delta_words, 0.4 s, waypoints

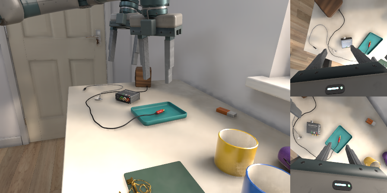R 38 133 536, 9 99 13, 85 -1 -53, 60. L -84 120 731, -12 98 -18, 84 0 -54, 100. Camera 262, 1 34 94, 100 -3 0

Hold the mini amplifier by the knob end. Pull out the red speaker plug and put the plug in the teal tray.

done
